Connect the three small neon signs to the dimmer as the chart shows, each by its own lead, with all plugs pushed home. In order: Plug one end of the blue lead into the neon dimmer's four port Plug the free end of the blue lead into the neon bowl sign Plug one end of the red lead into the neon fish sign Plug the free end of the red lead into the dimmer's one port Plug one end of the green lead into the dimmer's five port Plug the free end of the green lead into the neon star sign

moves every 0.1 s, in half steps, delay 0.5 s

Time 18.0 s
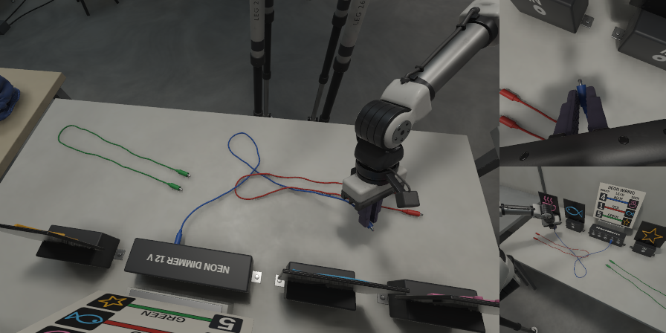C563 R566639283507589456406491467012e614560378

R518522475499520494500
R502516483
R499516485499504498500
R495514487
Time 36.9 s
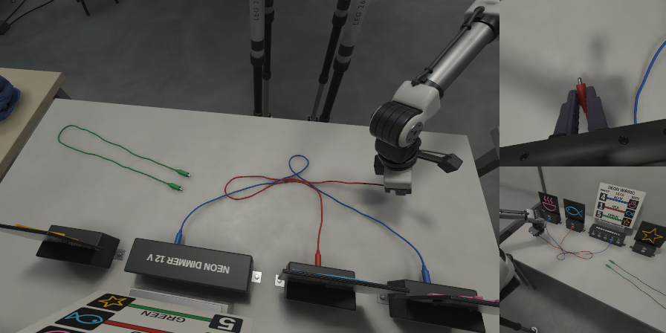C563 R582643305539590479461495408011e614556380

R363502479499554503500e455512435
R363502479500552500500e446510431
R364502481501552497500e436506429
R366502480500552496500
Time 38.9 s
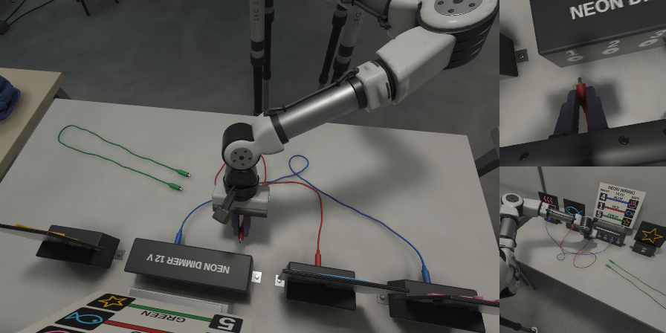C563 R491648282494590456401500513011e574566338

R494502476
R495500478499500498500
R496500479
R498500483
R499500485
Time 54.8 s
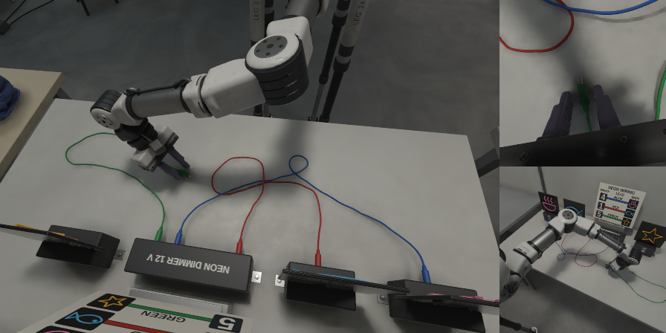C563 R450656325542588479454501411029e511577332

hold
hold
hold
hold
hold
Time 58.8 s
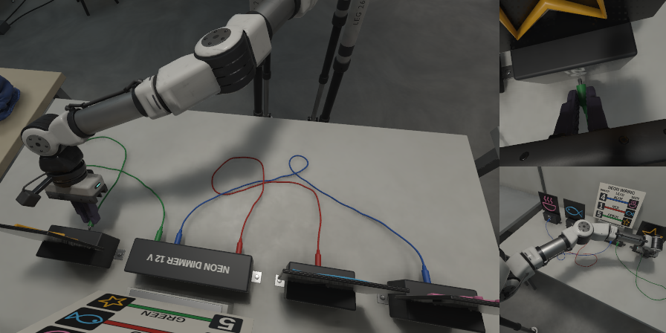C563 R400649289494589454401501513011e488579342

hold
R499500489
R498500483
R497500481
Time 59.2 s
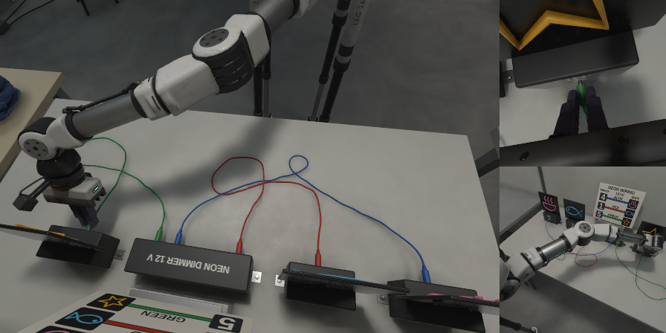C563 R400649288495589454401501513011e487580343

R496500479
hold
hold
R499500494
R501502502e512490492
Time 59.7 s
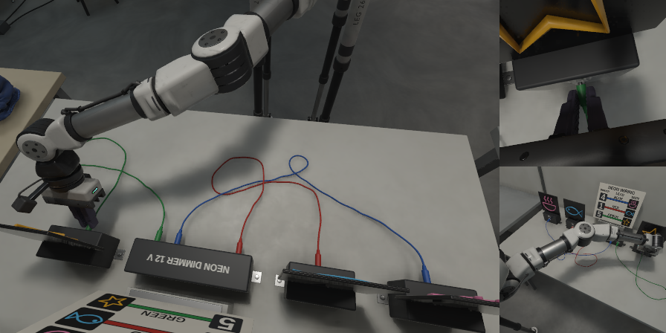C563 R400649287495589455401501513011e486580344

Re510488493
R501500502498500501500
R501500502
hold
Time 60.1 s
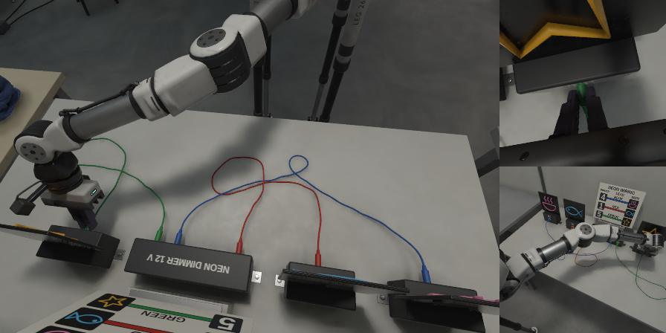C563 R400649287495589455401501513011e486581344

hold
R501500502500500500518
hold
hold
hold
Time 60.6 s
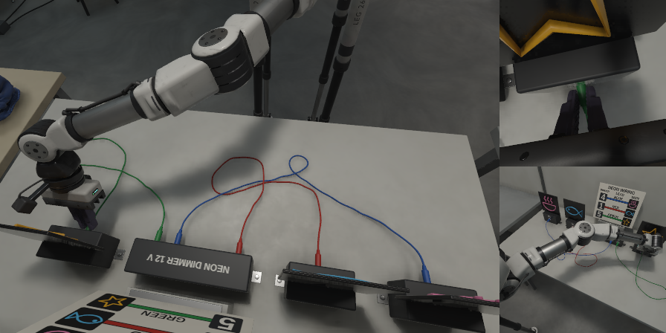C563 R400649287494588453401500514011e487579343

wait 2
R500500500
hold
R501488506
R503468514
R504444529
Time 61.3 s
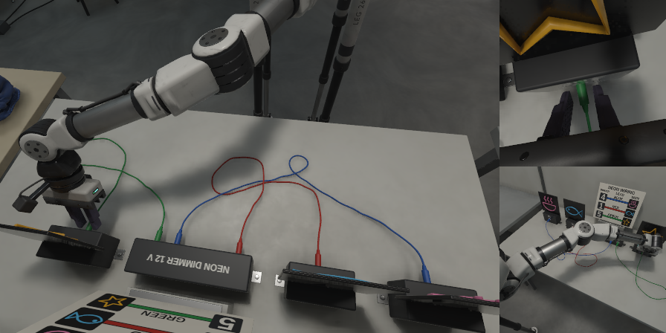C563 R400649287494588453401500514029e487579343

R507426544e521448489
R507416557502500499540e521438493
R511414564502500499540e522436495
R510420567502500499540e520442499
R511428564500500500540
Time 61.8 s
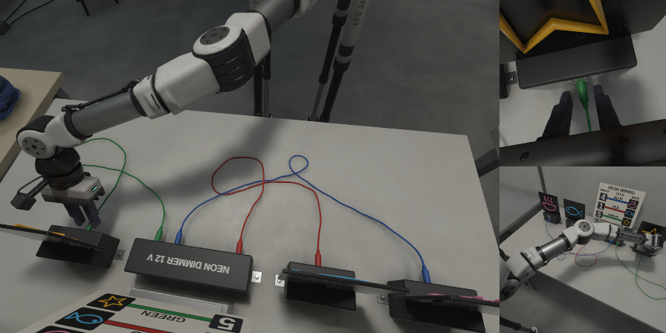C563 R400645289494588453401500514029e489576342

R506442555500500500534
R505460540
R504476525
R502488512
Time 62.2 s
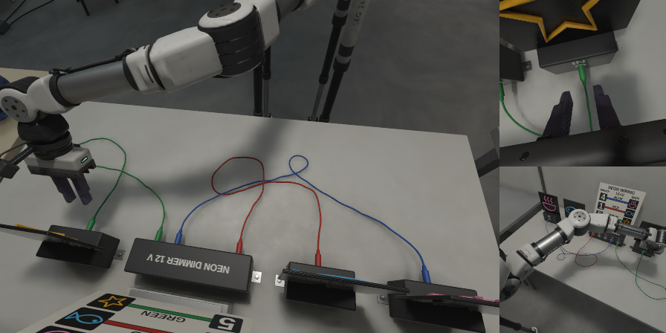C563 R401628301494588454401500514036e494563340

R501494506
hold
hold
hold
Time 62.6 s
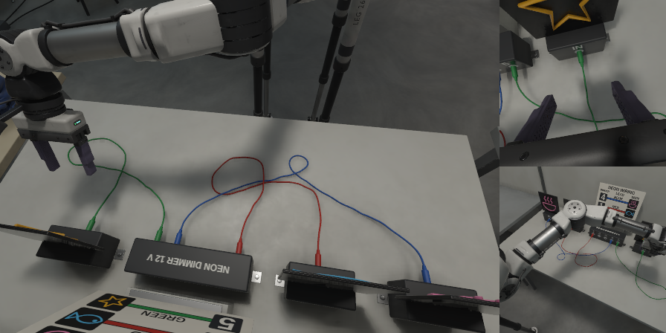C563 R403617311493588453401500514077e496557341

hold
hold
hold
hold
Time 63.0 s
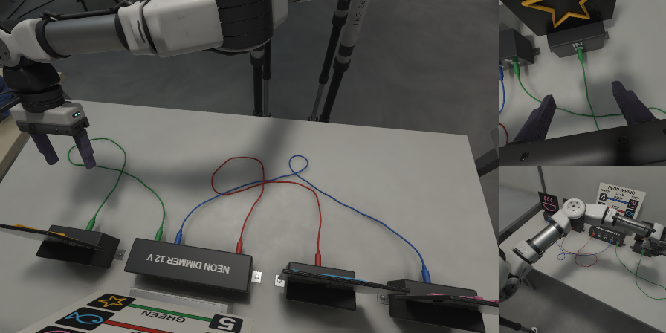C563 R403616312494588453401500514077e497557341

hold
hold
hold
hold
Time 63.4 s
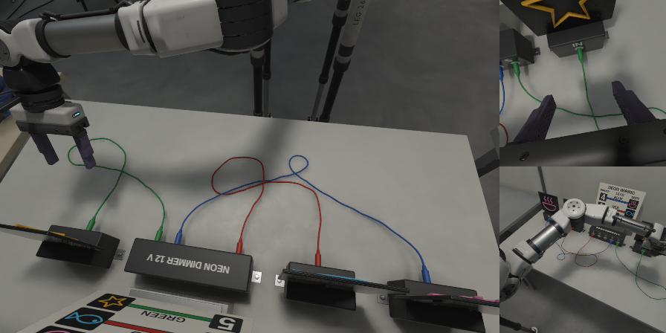C563 R403616312494588454401500514077e496557341

hold
hold
hold
hold
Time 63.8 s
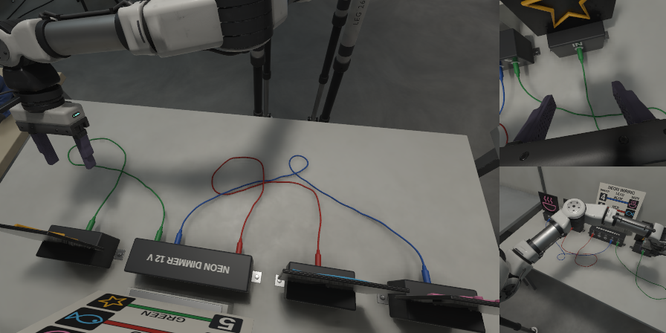C563 R403616312494588454401500514077e496557341

done
